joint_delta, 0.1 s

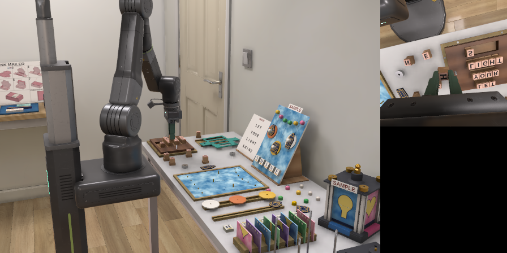R joints -49 28 119 0 33 57, 315 194 96, 0 0 -100, 14 99 0, 19. Torso joints 463. Base. Camera -217 -1478 653, 33 90 -28, 94 -35 -1

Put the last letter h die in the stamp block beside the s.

R468510479509510268481 B500500500
